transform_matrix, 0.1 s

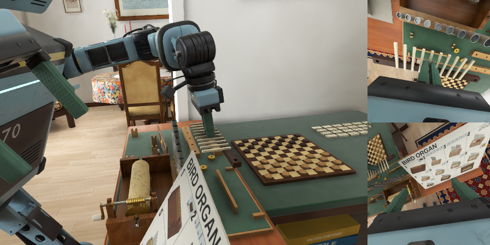R 402 -294 365, 49 11 -87, 3 -99 -11, 110. L 575 42 210, 14 3 -99, -22 98 -1, 5. Base. Camera 561 -511 453, -8 93 -36, 100 7 -5
right matrix: 0.871 0.026 0.490 0.402 -0.031 -0.994 0.107 -0.294 0.490 -0.108 -0.865 0.365; gripper: 0.110
left matrix: -0.966 -0.217 0.141 0.575 -0.216 0.976 0.026 0.042 -0.144 -0.006 -0.990 0.210; gripper: 0.005
base: 0.000 0.000 0.000

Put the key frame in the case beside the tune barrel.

right matrix: 0.871 0.025 0.490 0.402 -0.031 -0.994 0.106 -0.294 0.490 -0.107 -0.865 0.365
left matrix: -0.967 -0.218 0.136 0.533 -0.216 0.976 0.026 0.029 -0.138 -0.004 -0.990 0.238; gripper: 0.000
